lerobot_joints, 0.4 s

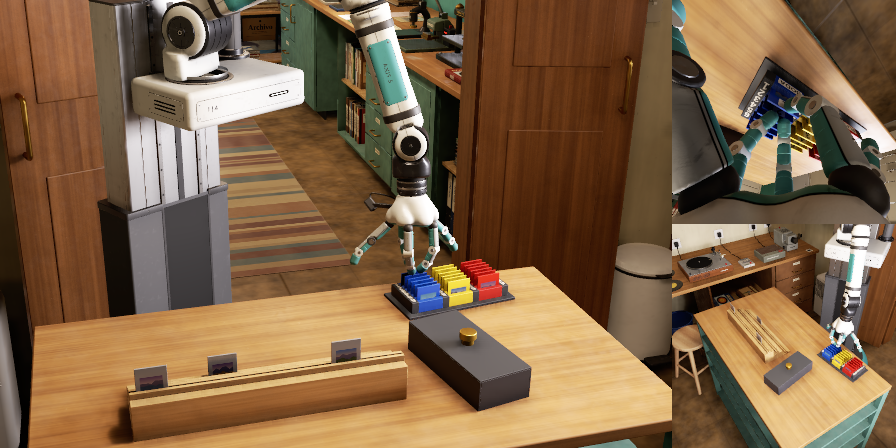R joints -19 53 106 -21 16 -8, 552 142 72, 12 -7 -99, 67 74 3, 152, tips 0 -119 127, 14 -5 147, 69 95 129, -10 13 147, -15 -5 147. Torso joints 860. Base. Camera 1633 -1193 858, -65 66 -38, 72 70 0
{"j1.pos": -18.9, "j2.pos": 53.3, "j3.pos": 105.9, "j4.pos": -21.4, "j5.pos": 16.3, "j6.pos": -8.3, "grip.pos": 96, "thumb_x.pos": 0.0, "thumb_y.pos": -118.7, "thumb_z.pos": 127.0, "index_x.pos": 13.7, "index_y.pos": -4.7, "index_z.pos": 146.8, "middle_x.pos": 69.0, "middle_y.pos": 94.6, "middle_z.pos": 129.4, "ring_x.pos": -9.6, "ring_y.pos": 13.2, "ring_z.pos": 147.0, "little_x.pos": -14.7, "little_y.pos": -4.9, "little_z.pos": 147.1, "t1.pos": 859.8, "forward.pos": 0.0, "left.pos": 0.0, "turn_left.pos": 0.0}

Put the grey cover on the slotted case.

{"j1.pos": -18.2, "j2.pos": 50.9, "j3.pos": 106.6, "j4.pos": -19.2, "j5.pos": 18.0, "j6.pos": -11.2, "grip.pos": 71, "thumb_x.pos": 0.0, "thumb_y.pos": -79.1, "thumb_z.pos": 147.3, "index_x.pos": 29.7, "index_y.pos": -9.7, "index_z.pos": 146.8, "middle_x.pos": 46.7, "middle_y.pos": 64.1, "middle_z.pos": 146.8, "ring_x.pos": -18.6, "ring_y.pos": 25.2, "ring_z.pos": 147.0, "little_x.pos": -29.7, "little_y.pos": -9.9, "little_z.pos": 147.0, "t1.pos": 859.8, "forward.pos": 0.0, "left.pos": 0.0, "turn_left.pos": 0.0}
